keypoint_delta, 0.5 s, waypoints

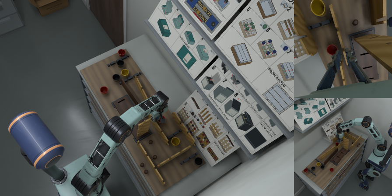R 164 1607 620, 1 100 0, -85 0 -53, 18. Base. Camera 1744, 6 90 43, 100 -7 0

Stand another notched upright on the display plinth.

R497562502501500501501500501 B500500500
